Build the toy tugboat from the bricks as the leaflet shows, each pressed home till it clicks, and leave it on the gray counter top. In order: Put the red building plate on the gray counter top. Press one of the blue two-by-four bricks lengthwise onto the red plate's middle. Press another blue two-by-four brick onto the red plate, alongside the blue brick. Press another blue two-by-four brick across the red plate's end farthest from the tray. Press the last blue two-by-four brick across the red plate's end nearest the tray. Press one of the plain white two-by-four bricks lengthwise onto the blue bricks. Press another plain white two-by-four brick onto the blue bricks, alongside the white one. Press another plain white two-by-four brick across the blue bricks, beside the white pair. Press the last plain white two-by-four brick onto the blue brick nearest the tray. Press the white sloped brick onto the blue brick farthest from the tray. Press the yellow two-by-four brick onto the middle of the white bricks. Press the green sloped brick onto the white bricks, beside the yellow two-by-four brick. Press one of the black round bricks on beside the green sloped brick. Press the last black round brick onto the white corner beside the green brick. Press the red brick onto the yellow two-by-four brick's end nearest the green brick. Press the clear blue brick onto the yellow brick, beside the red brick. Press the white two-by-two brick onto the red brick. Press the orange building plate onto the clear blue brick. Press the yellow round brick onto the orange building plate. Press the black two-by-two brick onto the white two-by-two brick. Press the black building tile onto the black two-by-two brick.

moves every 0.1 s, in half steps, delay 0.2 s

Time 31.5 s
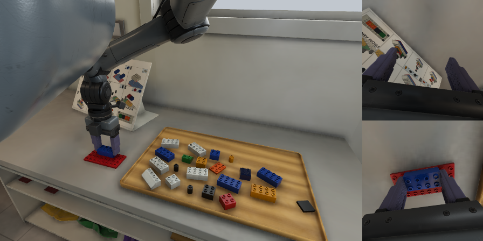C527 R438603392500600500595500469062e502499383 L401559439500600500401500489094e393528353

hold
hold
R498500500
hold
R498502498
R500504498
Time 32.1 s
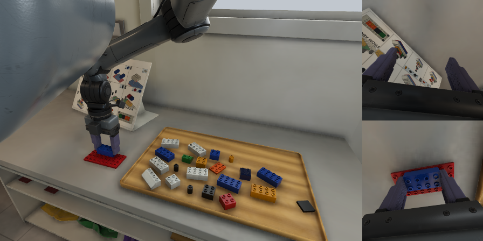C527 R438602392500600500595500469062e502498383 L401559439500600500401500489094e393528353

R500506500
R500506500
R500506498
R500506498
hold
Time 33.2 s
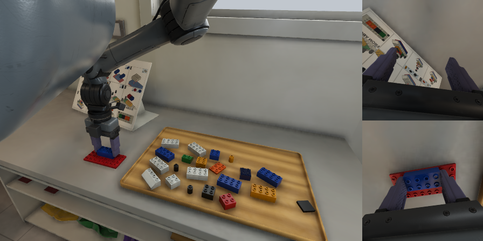C527 R438604392500600500595500469062e502500383 L401559440500600500401500489094e393528353

hold
R505524495
R502514496
R502504500498498500510
R502500500498498500507
hold
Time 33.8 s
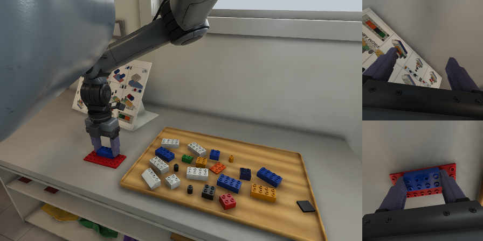C527 R438604392499600500595500470062e502500383 L401559439500600500401500489094e393528353

hold
hold
hold
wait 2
R500482500
R504464501500502500500
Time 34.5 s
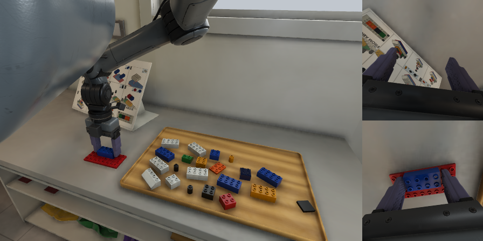C527 R438604392500600500595500470069e502500383 L401559439500600500401500489094e393528353

R532454500500508498500
R563454498500514498500e565466508
R585466497500520500500
R596482494500522500503
R600490493500522500500
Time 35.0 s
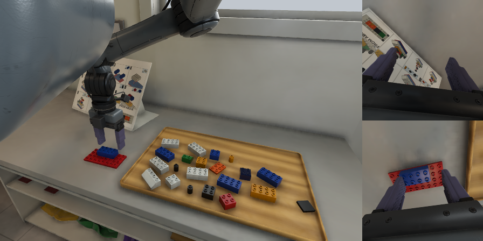C527 R447594391500600500593500463069e515493385 L401559439500600500401500489094e393528353

R598492494500522500500
R595496496498522500500
R591498496498522500500
R583504495500520500500e573488469
R571512497500516500500
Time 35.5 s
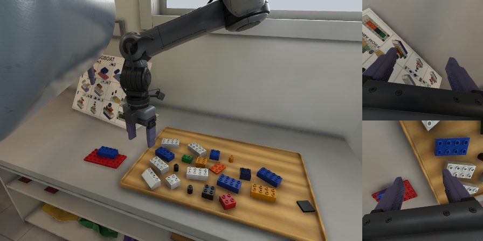C527 R474592390500600500583500444072e541490378 L401559439500600500401500489094e393528353

R549522498500510500500
R527528497500506500500
R510518499
R504506502
hold
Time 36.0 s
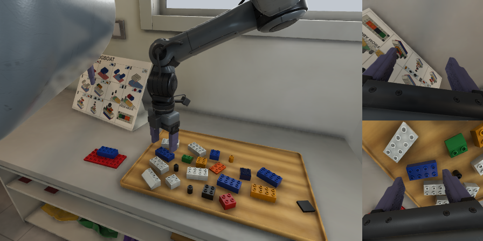C527 R488597390500600500576500435072e550491373 L401559439500600500401500489094e393528353

hold
R498516500
R498530502500498500500
R498534502
R500528502
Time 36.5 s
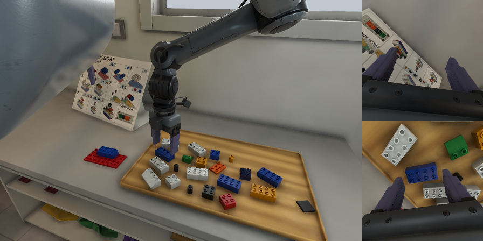C527 R488599390500600500576500435072e549493374 L401559439500600500401500489094e393528353

R500516500
hold
hold
R500500500500500500477
R500500500
hold
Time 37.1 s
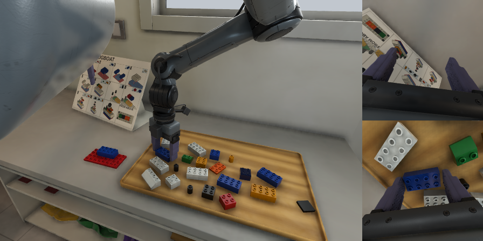C527 R488604390500600500576500436072e548495373 L401559439500600500401500489094e393528353

hold
hold
hold
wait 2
R500478500
R494456499500498500500
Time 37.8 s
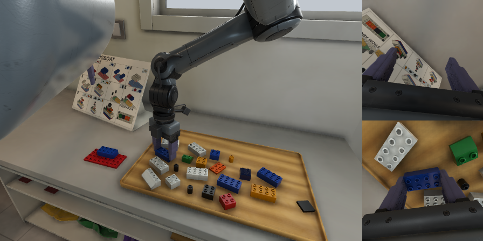C527 R488604390500600500576500436062e548495373 L401559439500600500401500489094e393528353

R462448497500492500500
R426454493500484500500e443482535
R401468489500480498500
R393484488500478498500
R391494486498476500500
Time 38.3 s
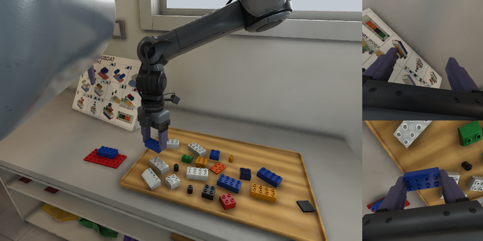C527 R471592388500600500584500446062e539490379 L401559439500600500401500489094e393528353

R393498486500476502500
R399500489500478500500
R405502490500480500500
R418508492500482500500
R437516492500486500500e436506500
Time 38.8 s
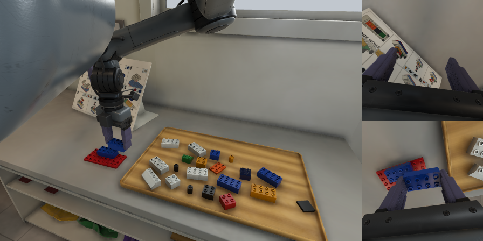C527 R445592385500600500593500463062e512494385 L401559439500600500401500489094e393528353

R460522495502490502500
R482524500
R496516499
hold
R500500500
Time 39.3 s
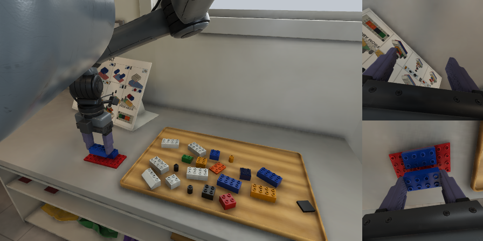C527 R435597384500600500595500470062e502496384 L401559439500600500401500489094e393528353

hold
R500502500
R500506500
R500510500
R500514500
R500516500
R500516500
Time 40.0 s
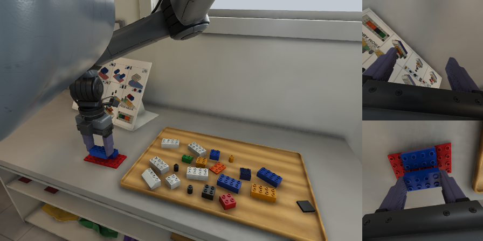C527 R435599384500600500595500470062e501497384 L401559439500600500401500489094e393528353

R500516502
R500514502
R500510500
R500508500
R500508500
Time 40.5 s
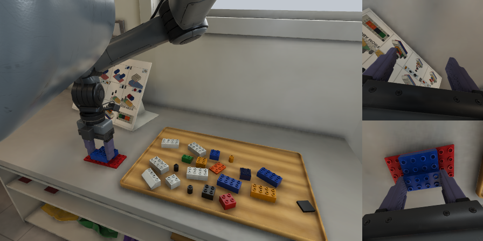C527 R435603384500600500595500470062e501500383 L401559439500600500401500489094e393528353

R500506500
R500506498
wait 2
R502520496
R505532495
R505528495
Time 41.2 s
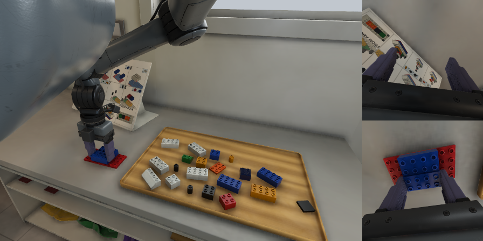C527 R435604384500600500595500470062e500500383 L401559439500600500401500489094e393528353

hold
R505528495
R505528495498500498500
hold
hold
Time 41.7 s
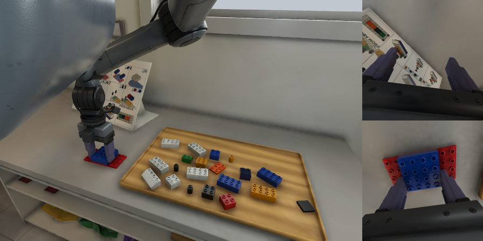C527 R435604384500600500595500470062e500501382 L401559440500600500401500489094e393528353

R502514496
R500504500500500500510
R500502500500500500507
hold
hold
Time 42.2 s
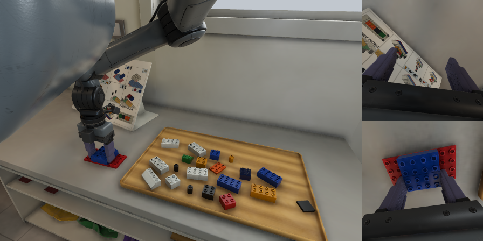C527 R435604384500600500595500470062e500501383 L401559439500600500401500489094e393528353

hold
R500500500
hold
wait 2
R502480500
R508458497
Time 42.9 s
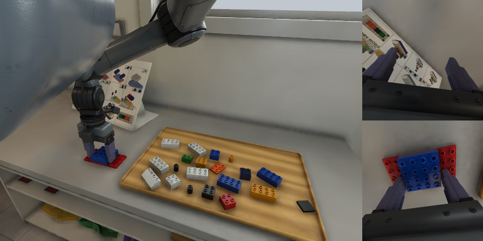C527 R435604384500600500595500470069e500501383 L401559439500600500401500489094e393528353

R539452491500502500500
R573458481500504500500e578470508
R596474474500506500500e595478500
R603488471498506500500e600486491
R605496471498506500500e601488483
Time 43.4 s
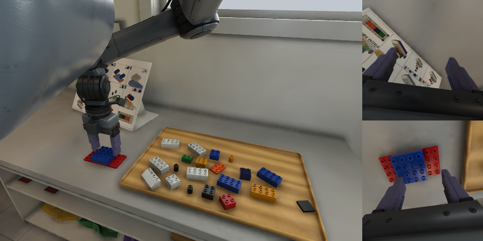C527 R446594381500600501595500468069e516494384 L401559439500600500401500489094e393528353

R604496473500508500500
R604496473500508500500
R605496471498506500500
R605498471498506500500
R605498471500506500503
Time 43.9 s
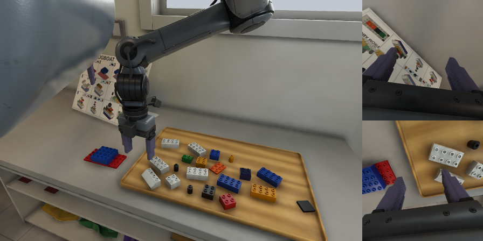C527 R478592373500600500592500461069e544491377 L401559439500600500401500489094e393527353

R605496471500506498500e591478437
R605496471500508498500e592474427
R602496473500508500500e590474415
R604496473500506500500
R602498473500506500500
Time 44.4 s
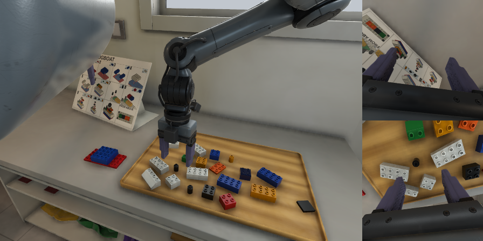C527 R504592366500600500590500455072e571485357 L401559439500600500401500489094e393528353

R598500472500506500500
R590506473500506500500
R577514480500506500500
R554524487
R531528492500502500500
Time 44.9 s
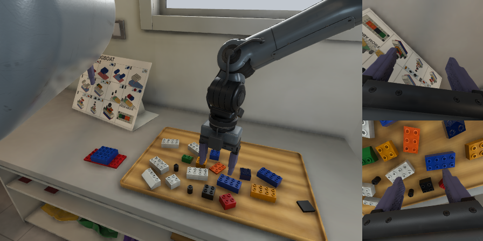C527 R533592359500600500587500450072e587480330 L401559439500600500401500489094e393528353

R512520498
hold
hold
hold
R500516500
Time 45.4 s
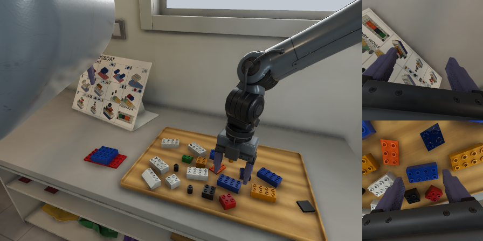C527 R537597358500600500586500449072e588480328 L401559439500600500401500489094e393528353

R500530500
R498534500
R498528500
R500516500
hold
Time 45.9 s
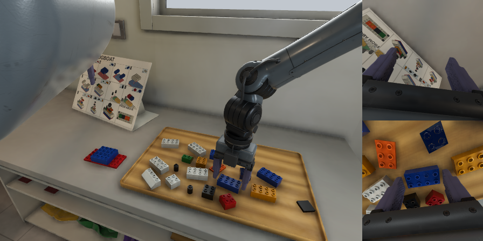C527 R537604358500600500586500449072e586483332 L401559439500600500401500489094e393528353

hold
R500500502500500500477
hold
hold
hold
hold
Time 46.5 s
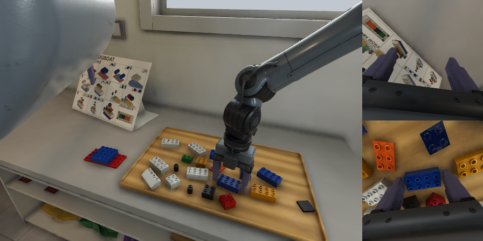C527 R537604358500600500586500449071e586483332 L401559439500600500401500489094e393528353

hold
hold
hold
R500480500
R496460501500502500500
R471450508500512500500
